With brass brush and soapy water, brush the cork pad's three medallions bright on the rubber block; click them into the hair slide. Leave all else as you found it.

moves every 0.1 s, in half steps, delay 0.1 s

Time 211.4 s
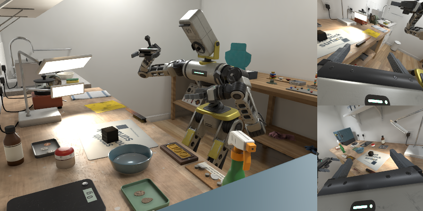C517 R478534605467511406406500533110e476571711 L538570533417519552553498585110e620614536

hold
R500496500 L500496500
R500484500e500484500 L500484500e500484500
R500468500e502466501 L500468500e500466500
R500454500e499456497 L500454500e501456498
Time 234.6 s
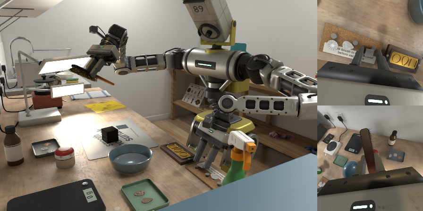C517 R439538468460563433414500551024e456542565 L535607433462591485444490583037e625551420

hold
hold
L500498500500500500463
hold
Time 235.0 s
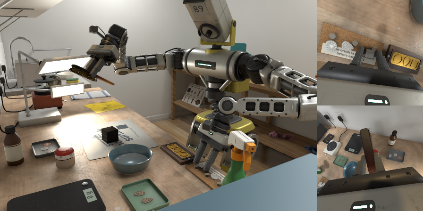C517 R439538468460563433414500551024e456542565 L535607433462591486445490583024e625551420

hold
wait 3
R482500519500506500500 L493478504
R464500538500512500500 L481458509500504500500
R448500556500514500500 L451452523499508499500
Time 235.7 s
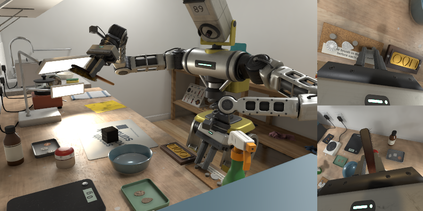C517 R437538470458563435416500554024e455542568 L534604433461591486445490583023e623551419

R441502563500518500500 L426456538497514497500e399530481
R438502565500520500500 L417458554497516497500e382528484
R438500568500520500500 L421462564497518497500e381522492
R439498570500518500500 L419472569497518497500e378518503
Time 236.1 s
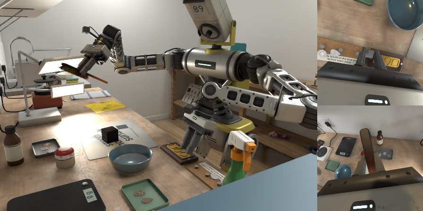C517 R424538484450563441424500565024e455542578 L519595443462592488454492588023e600557416

R442500570500518500500 L414482566497518497500
R449500560500516500500 L411492563497518497500
R460500548500514500500 L411498563499520499500
R478500526 L411500563499520499500
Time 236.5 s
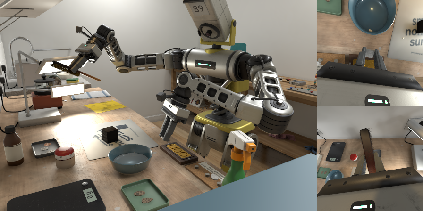C517 R412538498443563447432500574024e456542587 L500591457463593492466495594023e574559421

R494500508 L408500563499518499500
L408500563499518499500
L411500563499520499500
L411500563497520497500
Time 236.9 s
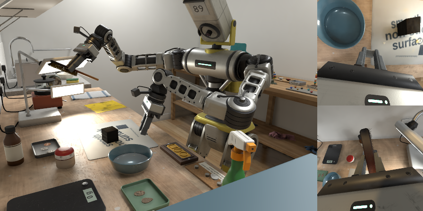C517 R410538500442563449434500575024e456542587 L480591470465593496480497598023e553558432

L408500563497520497500
L408500563499520499500
L412500561499518499500
L421506556497516500500
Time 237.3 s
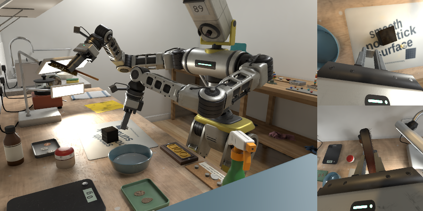C517 R410538500442563449434500575024e456542587 L463592483467594499493499600023e540554444

L431516547499514501500
L459524527500510500500
L486526508
L497520497501500501500
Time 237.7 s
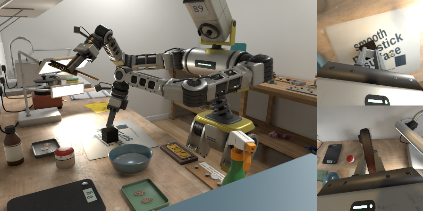C517 R410538500442563449434500575024e456542587 L449595493468595501503500600023e531552459

L500510497
L500506497
hold
hold
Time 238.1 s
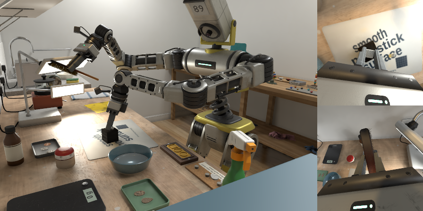C517 R411538500442563449434500575024e456542587 L449597493468595501503500600024e531552459

L500504497500500500513
hold
hold
hold
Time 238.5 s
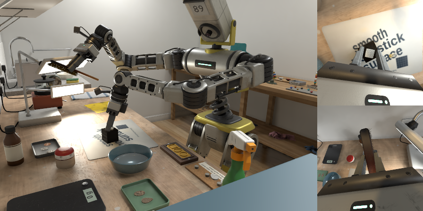C517 R411538500442563449434500575024e456542587 L449597492468595501504500600037e531552459

L503490500
L509468498
R510508491503498497500 L532456490500498500500
R527522473509496495500 L567460479499496499500
R543538452514492492500 L592474470
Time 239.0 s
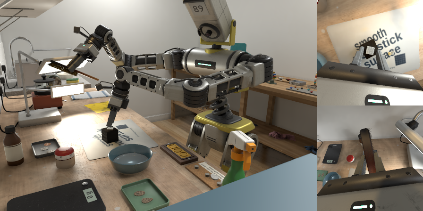C517 R412539499443565449433500574024e456542585 L454591491468595501502500600037e534551451

R556548440519488488500 L601486468501496499500
R566554436520486487500 L605496469500496497500
R569556437520486487500 L606500468500496497500
R569556437522484485500 L606502468500496497500
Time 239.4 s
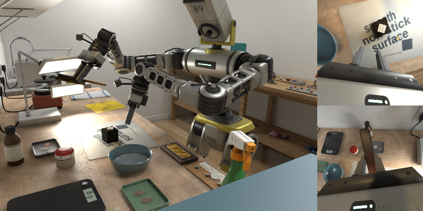C517 R425550486453576454426496568024e455543572 L476588484468595500500500600037e547554436

R571554438522484485500 L605502469502496496500
R572552439522484485500 L605500469502496496500
R573550441522486485500 L605500469500496497500e577516457
R573548441522486485500 L605502469500496497500
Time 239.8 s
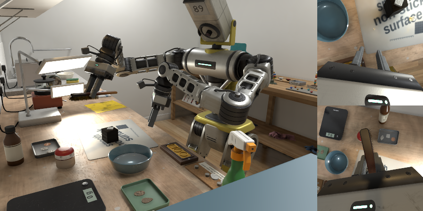C517 R440562472467587463419494558024e458544556 L498587477469595499497500600037e563557425

R575548442523484484500 L606502468500496497500
R576548444525482486500 L598498470500496497500
R579546444525482486500 L582498477
R579544444523484484500 L556498484500498497500
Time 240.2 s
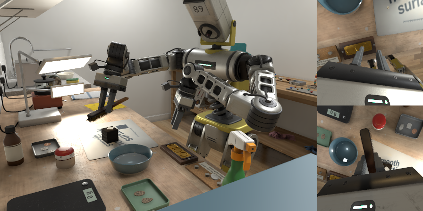C517 R456572460481596477411494546024e465544538 L520587471470595498494500600037e582557418

R579540444525484483500 L527500494
R577540448525482483500
R572544451523484484500
R554554464517488489500
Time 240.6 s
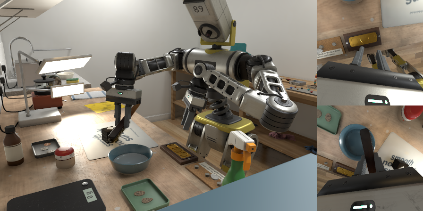C517 R473581448496600494406498533024e481541519 L525587469471596498493500600037e585557417

R526566481
R504570496501498499500
R499564501
R500542500
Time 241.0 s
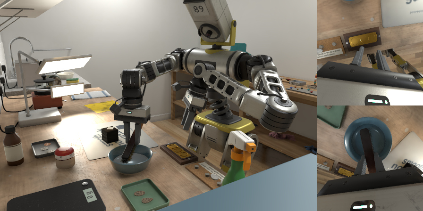C517 R479595444500600501404500529024e486546516 L525587470471596498493500600037e584556417

R500518500
hold
hold
hold
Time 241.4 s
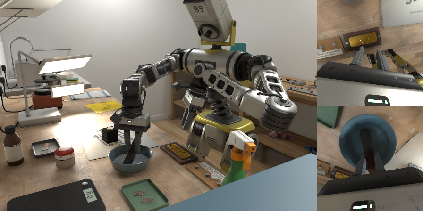C517 R479599444500600500404500529024e486548516 L525587470471596498493500600037e584556417

R499478499
R499456499
R500436500
R500430506500502500500
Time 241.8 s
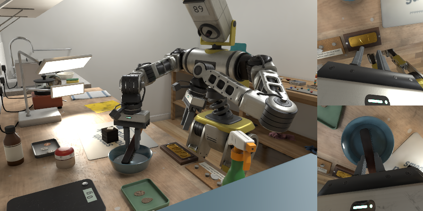C517 R479593444500600500404500529024e486543516 L525587469471596498493500600037e584556417

R485436530496508501500
R468452557491514505500e429512565
R454474577487518507500
R451492586487518507500e421518600
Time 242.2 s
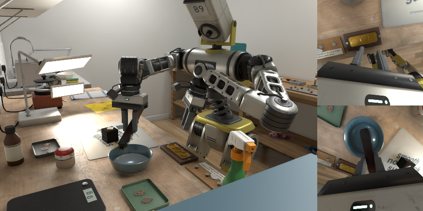C517 R474581452497600495407499536024e473544528 L525587469471596498493500600037e585556417

R451504588488518508500e432514603
R451510588488520508500
R451512588487520507500
R451510588487520507500 L500500500
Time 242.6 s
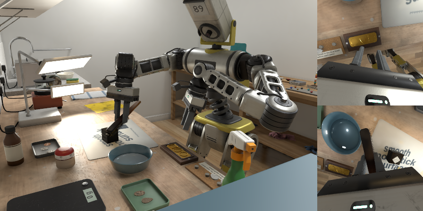C517 R463581471489598486413497549024e460548551 L525587469471596498493500600037e585556417

R449508587488520508500
R449510587488518508500
R448512588487518507500
R451514586488518505500
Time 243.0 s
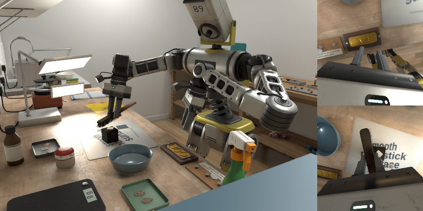C517 R452583490481596478421498561024e457552574 L525587469471596498493500600037e585556417

R457518572491516505500
R468522554494510505500
R483514529496506504500
R495504510
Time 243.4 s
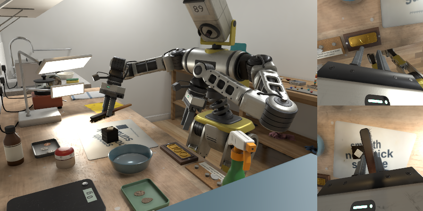C517 R444587505475593475428499569024e458553589 L525587469471596498493500600037e585556417

hold
hold
R503504462
R506510427
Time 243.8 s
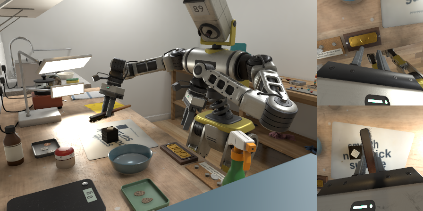C517 R444587504474593474428499570024e458553587 L525587470471596498493500600037e585556417

R508514414
R508516425
R505524455
R502530485
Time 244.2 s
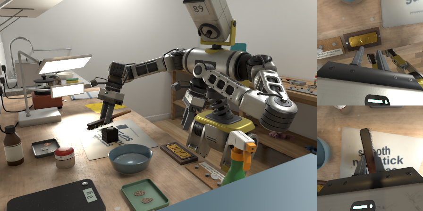C517 R446591488474593474428499569024e458556572 L525587469471596498493500600037e585556417

R500522500
R499510501
hold
hold
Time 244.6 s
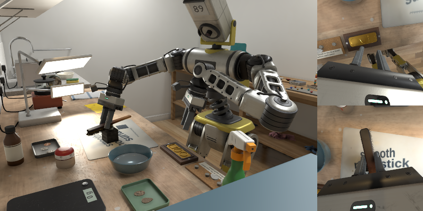C517 R446594487474593474428500569024e458557572 L525587470471596498493500600037e585556417

hold
R519502521
R538500541
R546500550
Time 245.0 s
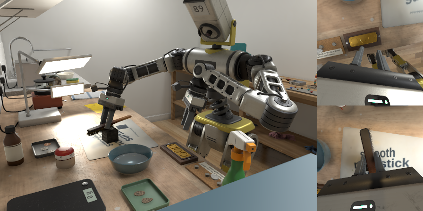C517 R448594489474593474428499569024e458557576 L525587469471596498493500600037e585556417

R547500549
R546500547
R542500546
R527494529
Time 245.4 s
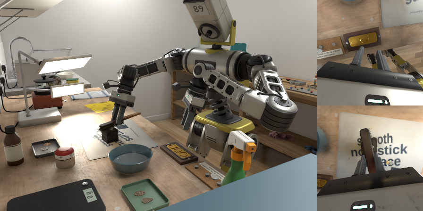C517 R458594500474593473428500569024e459558584 L525587469471596498493500600037e585556417

R505488506
R469490466
R439498436
R431504428
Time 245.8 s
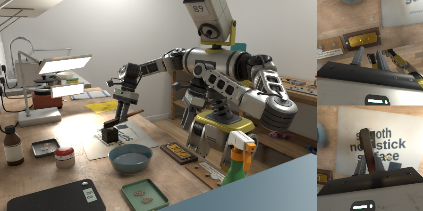C517 R456592497475593475428499569024e458557579 L525587470471596498493500600037e585556417

R440508438
R466510463
R492512491
R518506519
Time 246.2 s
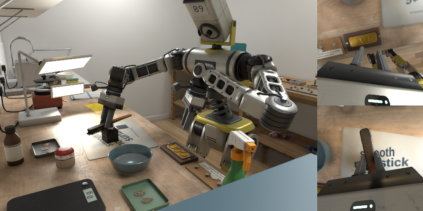C517 R446594487475593475428499570024e458557572 L525587469471596498493500600037e585556417

R536502540
R545502549
R546500550
R547500549
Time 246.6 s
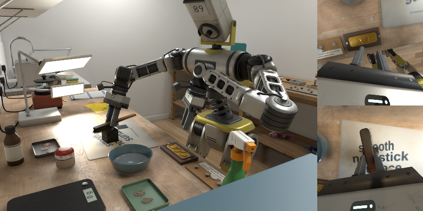C517 R453594495474593473428499569024e459558580 L525587469471596498493500600037e585556417

R543500544
R526494528
R504490504
R469490466
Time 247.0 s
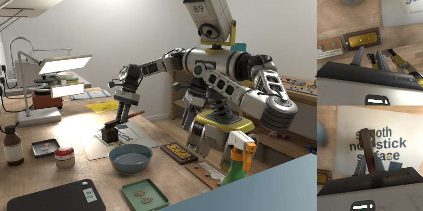C517 R460593502474593474428499569024e459558585 L525587470471596498493500600037e585556417

R439498436
R431504428e494490440
R440508438
R465510464
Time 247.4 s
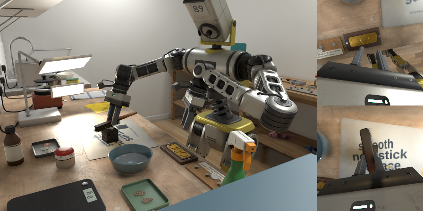C517 R448593490475593475428499570024e458556573 L525587469471596498493500600037e584556417

R492510491
R518506519
R538502538
R546502547
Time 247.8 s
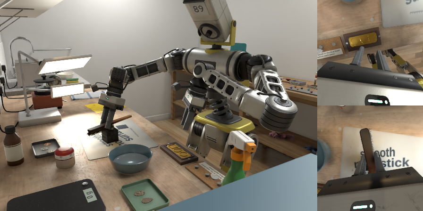C517 R448594489474593474428499569024e458557576 L525587469471596498493500600037e585556417

R546502550
R546500550
R543500544
R528494528
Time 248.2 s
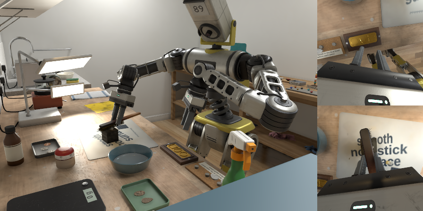C517 R458594500474593473428499569024e459558584 L525587469471596498493500600037e585556417

R505490506
R467490467
R438496435
R431504428
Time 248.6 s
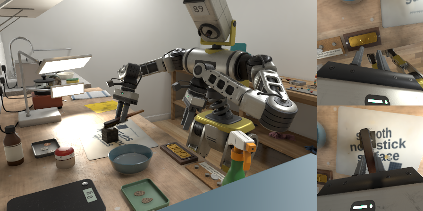C517 R456592497475593474428499569024e458557579 L525587470471596498493500600037e585556417

R442510439
R468512465
R489510488
R499506499
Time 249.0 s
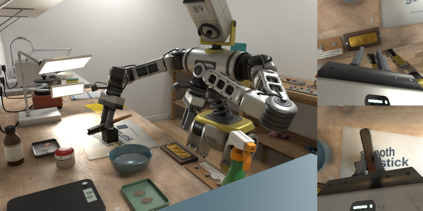C517 R446594487475593475428499569024e458557572 L525587469471596498493500600037e584556417

hold
hold
hold
R519502521
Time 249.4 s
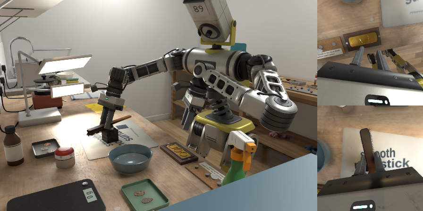C517 R446594487474593474428499569024e458557572 L525587470471596498493500600037e585556417

R536502540
R545502549
R546502550
R546500550
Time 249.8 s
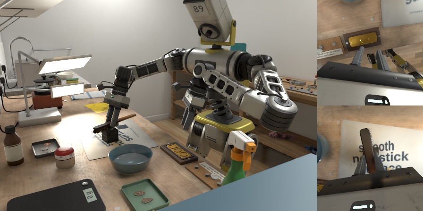C517 R453594494474593473428500569024e458558580 L525587470471596498493500600037e585556417

R545500546
R528494528
R504490504
R467490467
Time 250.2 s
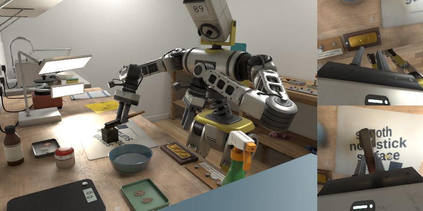C517 R460593502474593474428499569024e459558585 L525587470471596498493500600037e585556417

R439498436
R431504428
R440508438
R466510466499498501500
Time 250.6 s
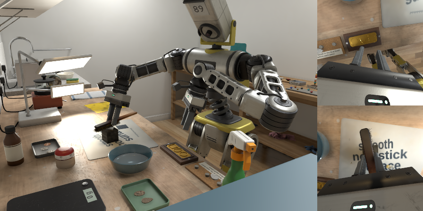C517 R448593490475593475428500569024e458557573 L525587469471596498493500600037e584556417

R493512493
R518506519
R538504538
R546502547
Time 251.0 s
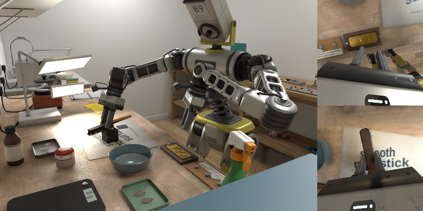C517 R448594489474593474428500569024e458558576 L525587469471596498493500600037e585556417

R546502550
R546502550
R545500546
R527494529
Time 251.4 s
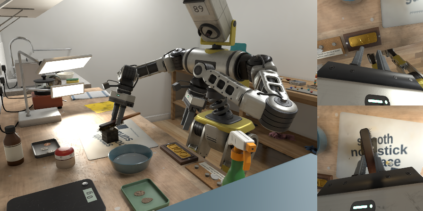C517 R458594499474593473427500569024e459558584 L525587469471596498493500600037e585556417

R505490506
R469490466e493488471
R439498436
R432504429
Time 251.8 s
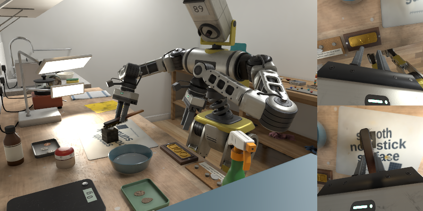C517 R455592497475593474428500569024e458557579 L525587470471596498493500600037e585556417

R442510439
R468510465
R492510491
R518506519
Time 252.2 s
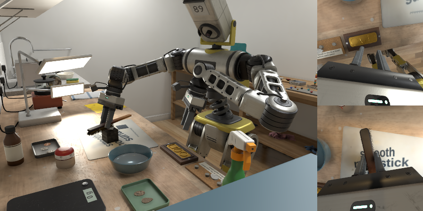C517 R446594487475593474428500569024e458557572 L525587469471596498493500600037e584556417

R536504540
R545502549
R546502550
R547502549
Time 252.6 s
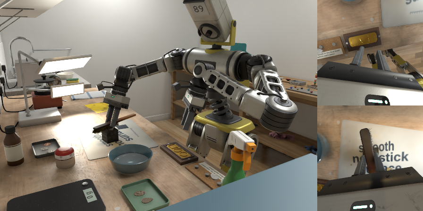C517 R453594494474593473427500569024e458558580 L525587470471596498493500600037e585556417

R545500546
R528494531
R505490506
R469492466
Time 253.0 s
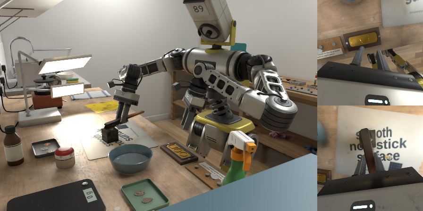C517 R460593502475593474428500569024e459557585 L525587470471596498493500600037e585556417

R439498436
R432504429
R442508439
R468510465
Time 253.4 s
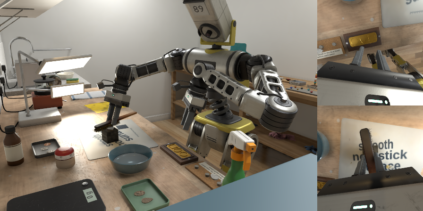C517 R448593490475594474428500569024e458557573 L525587469471596498493500600037e584556417

R489512488
hold
hold
hold
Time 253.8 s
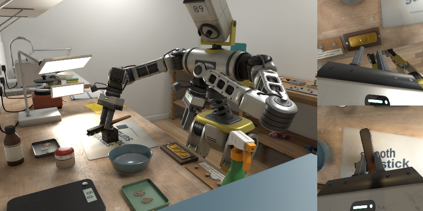C517 R446594487475593474427500569024e458557572 L525587470471596498493500600037e585556417

hold
hold
R519504521
R538502541
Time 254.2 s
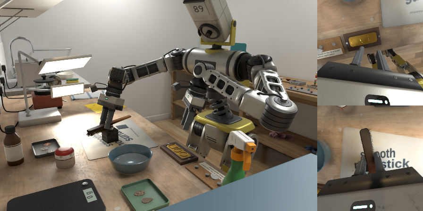C517 R446594487475593474428500569024e458558573 L525587469471596498493500600037e585556417

R546502550
R546502550
R546502550
R545500546
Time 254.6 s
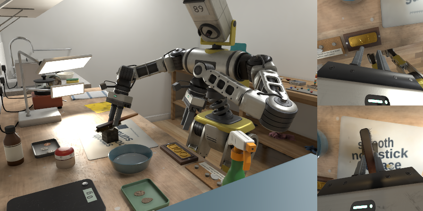C517 R455594497474593473427500569024e459558583 L525587469471596498493500600037e585556417

R530494530
R505490506
R467490467
R439498436
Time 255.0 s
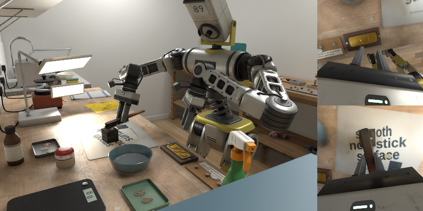C517 R459592501475593474427500569024e459558582 L525587470471596498493500600037e585556417

R432504429
R442508439
R465510464
R492512491
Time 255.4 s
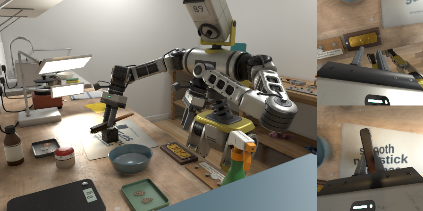C517 R446594487475593474428500569024e458557572 L525587469471596498493500600037e584556417

R518508519
R538504538
R546502547
R546502550e501496543
